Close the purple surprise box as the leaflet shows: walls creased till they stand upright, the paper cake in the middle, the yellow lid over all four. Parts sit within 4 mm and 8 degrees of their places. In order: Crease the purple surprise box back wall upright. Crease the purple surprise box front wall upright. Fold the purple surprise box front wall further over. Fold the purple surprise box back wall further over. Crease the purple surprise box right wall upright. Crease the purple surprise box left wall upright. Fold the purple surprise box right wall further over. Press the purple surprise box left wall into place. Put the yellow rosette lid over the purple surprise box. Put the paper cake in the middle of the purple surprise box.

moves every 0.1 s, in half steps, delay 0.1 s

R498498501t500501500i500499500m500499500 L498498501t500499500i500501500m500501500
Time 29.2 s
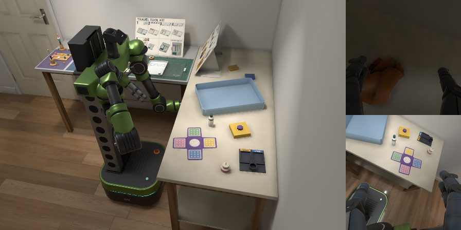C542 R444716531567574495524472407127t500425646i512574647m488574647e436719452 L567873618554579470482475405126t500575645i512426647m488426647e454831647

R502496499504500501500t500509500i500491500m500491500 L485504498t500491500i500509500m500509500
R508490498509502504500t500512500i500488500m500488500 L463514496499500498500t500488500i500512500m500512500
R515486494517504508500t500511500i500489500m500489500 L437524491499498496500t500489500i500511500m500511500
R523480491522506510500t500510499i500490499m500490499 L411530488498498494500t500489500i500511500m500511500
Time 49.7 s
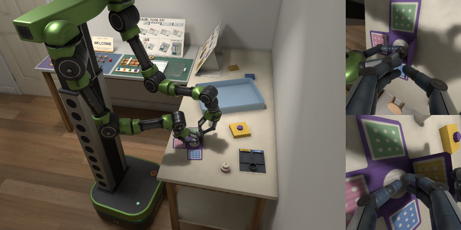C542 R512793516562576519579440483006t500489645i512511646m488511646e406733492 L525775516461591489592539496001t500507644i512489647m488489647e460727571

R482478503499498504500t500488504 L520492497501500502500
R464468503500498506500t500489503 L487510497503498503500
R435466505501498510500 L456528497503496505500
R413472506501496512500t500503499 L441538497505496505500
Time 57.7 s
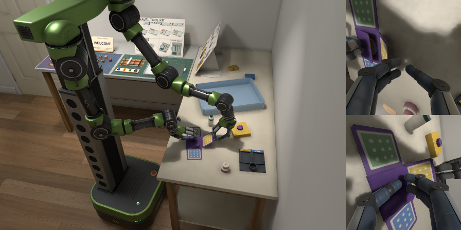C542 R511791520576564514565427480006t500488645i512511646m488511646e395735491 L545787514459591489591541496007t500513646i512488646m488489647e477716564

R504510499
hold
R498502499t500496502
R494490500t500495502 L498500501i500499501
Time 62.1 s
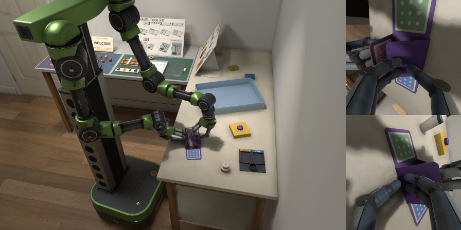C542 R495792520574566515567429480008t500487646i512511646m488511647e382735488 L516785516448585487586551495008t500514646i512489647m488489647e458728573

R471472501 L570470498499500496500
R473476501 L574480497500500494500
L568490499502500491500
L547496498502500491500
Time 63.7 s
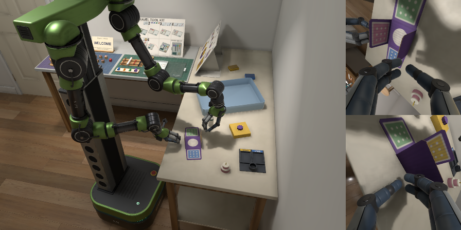C542 R487790513571570508565439456005t500489645i512510646m488510646e374734487 L530769517459586471584549523007t500513646i512489647m488489647e465724571

R518488443532548520500 L444478531494428502500
R526482443534548520500 L447492535494428500500
R533478446534548520500 L450506538494428500500
R540480448532548520500 L454522543493428498500
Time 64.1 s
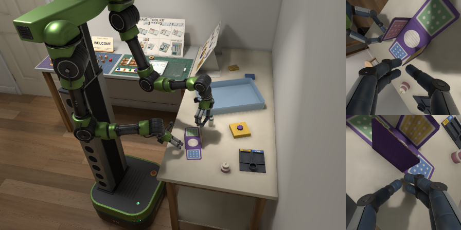C542 R491788503564577503554458427005t500489645i512510646m488510646e377734490 L521766522476585452567550555007t500513646i512489647m488489647e452731579

R547482450531546523500 L455534549491428496500
R554488455531546523500 L456544551492428494500
R559492456533548522500 L458550546492428494500
R557496458532548520500 L462556520492434494500
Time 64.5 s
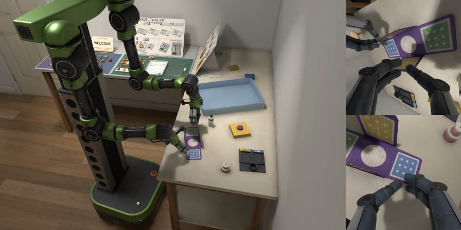C542 R499786494553585502535480408005t500489645i512510646m488510646e388735490 L514772530502582443539552576007t500513646i512489647m488489647e435735589

R556500460531546517500 L469562485492444494500
R550504464530542513500 L480562447495462495500
R546506469527538509500 L488560423
R538512478522528505500 L495550425499494498500
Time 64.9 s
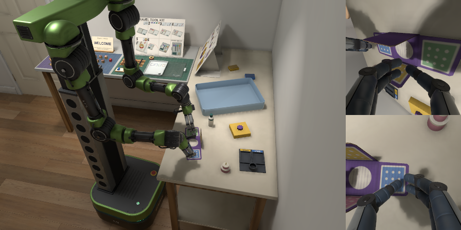C542 R508786488545589506510501400005t500489645i512510646m488510646e400734487 L510783527522580444516554583007t500513646i512489647m488489647e425735595

R527516487516520500500 L495540441
R515512496510512497500 L497524466
hold
hold
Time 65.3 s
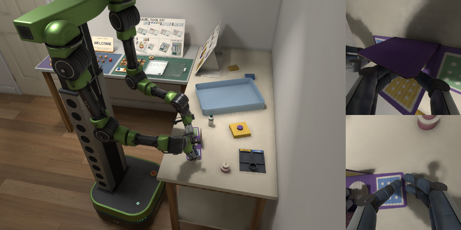C542 R513789485545589509498511401005t500489645i512510646m488510646e404734486 L510789517523580444515554583007t500513646i512489647m488489647e429735592

R498498501
hold
R500502500 L500502500
R500514500 L500512500
R500526500498500501500 L501524502
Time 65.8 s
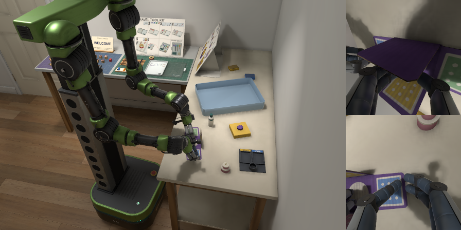C542 R513789485546588509497511401005t500489645i512510646m488510646e404734486 L510789517523580444515554583007t500513646i512489647m488489647e430735591

R498526501 L499526502
R499520502 L499524502498500501500
R499508511
R499504519 Lt500502500
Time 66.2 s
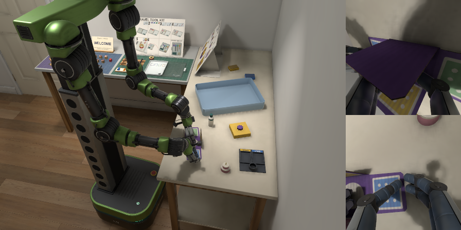C542 R513793485546589508497510401005t500489645i512510646m488510646e405733485 L510793517523579444515554583005t500511645i512489647m488489647e430735591

R497502521 L498506501t500504501
R497502519m500499501 Lt500505502
R497496513 Lt500506503
R498492509502498501500 Lt500507503
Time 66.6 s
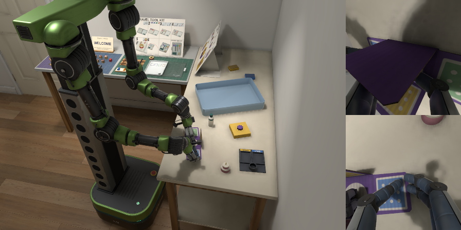C542 R513793488546589508497510401006t500489645i512510646m488513647e404733486 L510794517523579443515555582002t500508644i512489647m488489647e430735591

R500486506505496503500m500494499 Lt500508503
R500478506507496504500 Lt500509503
R500468508510494506500m500491497 Lt500510503
R501460512513492509500m500489496
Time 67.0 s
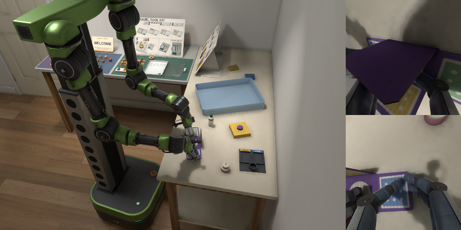C542 R513791489544589510499512401008t500489645i512510646m488516649e405733486 L510794517523579443515555582003t500509644i512489647m488489647e430735591

R501454518513490511500m500488495 Lt500510504
R503452526516490512500m500486494 Lt500511504
R501452535513492511500m500485494
R500456546513494509500m500484494 Lt500511504
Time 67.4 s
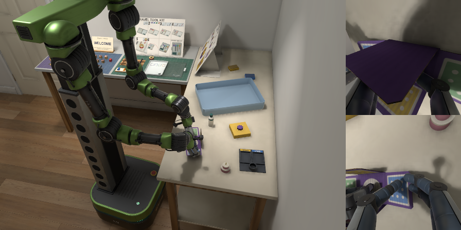C542 R514784491539590518503518402008t500489645i512510646m488517649e409732485 L510794517523579443515555582004t500510644i512489647m488489647e430735591

R498462554m500483494 Lt500511504
R497472559m500483494 Lt500512504
R496480555
R497486544m500498499
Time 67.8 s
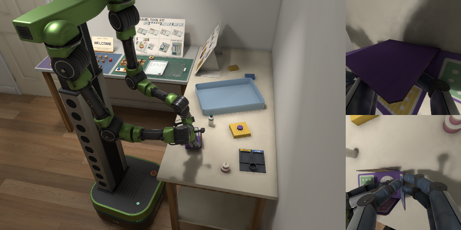C542 R514776498535591523504523403000t500489645i512510646m488502643e411732485 L510793517523579443515555582005t500511644i512489647m488489647e430735591

R499490521m500502501 Lt500513505
R499492496m500505502
R499486471m500506503 L498502501t500514505
R500482461m500507503 L499494504
